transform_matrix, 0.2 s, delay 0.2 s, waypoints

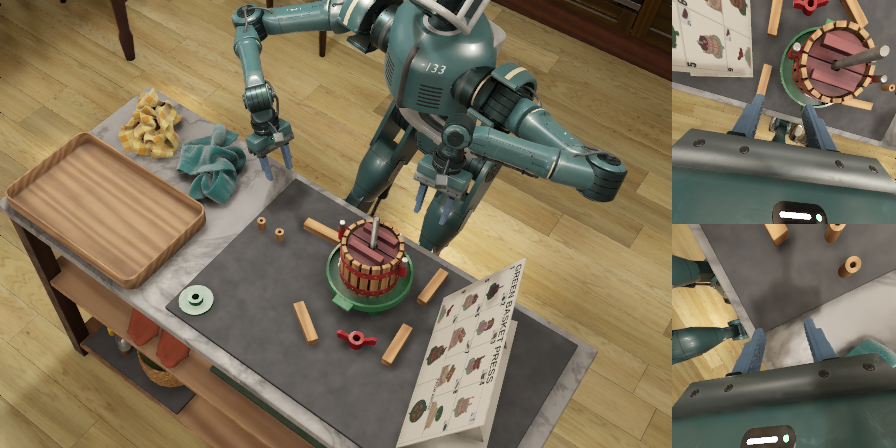R 421 -154 91, 2 35 -94, 100 -8 0, 51. L 352 273 255, 31 9 -95, 25 -97 -1, 51. Base. Camera 1269 833 1594, -44 -41 -80, -71 70 4
right matrix: 0.072 0.997 0.024 0.421 0.934 -0.076 0.349 -0.154 0.350 -0.003 -0.937 0.091; gripper: 0.051
left matrix: 0.918 0.248 0.309 0.352 0.233 -0.969 0.085 0.273 0.321 -0.006 -0.947 0.255; gripper: 0.051
base: 0.000 0.000 0.000

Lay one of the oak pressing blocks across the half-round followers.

right matrix: 0.076 0.997 0.025 0.421 0.935 -0.080 0.347 -0.156 0.348 -0.003 -0.938 0.081
left matrix: 0.918 0.248 0.309 0.351 0.233 -0.969 0.085 0.272 0.321 -0.006 -0.947 0.255
base: -0.001 0.000 0.000
